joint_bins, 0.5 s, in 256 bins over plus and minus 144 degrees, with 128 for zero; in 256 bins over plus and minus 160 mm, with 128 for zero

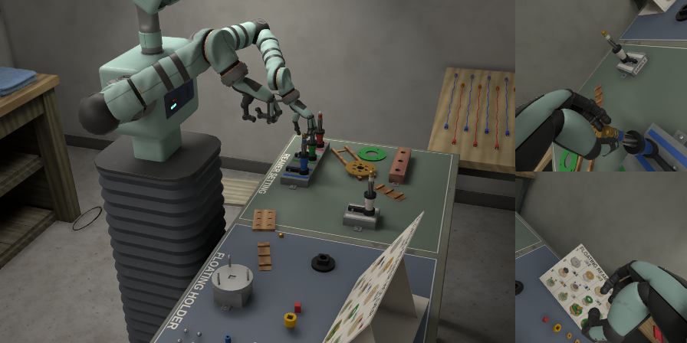R joints 83 89 -49 106 120 -100 70, 455 -332 1393, 0 0 -100, 100 0 0, 14, tips 14 21 91, 14 58 92, 5 36 62. L joints 44 85 -63 134 57 -65 87, 378 273 1081, -1 0 -100, -99 13 1, 19, tips 13 -24 104, 20 -55 106, 5 -55 105. Torso joints 427. Base. Camera 888 -1475 1952, -32 81 -49, 94 35 -3

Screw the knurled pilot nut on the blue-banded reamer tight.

128 128 128 128 128 128 128 46 128 128 128 128 128 128 128 128 128 131 119 127 129 139 95 167 0 128 123 128 128 138 128 128 136 128 128 128 128 128
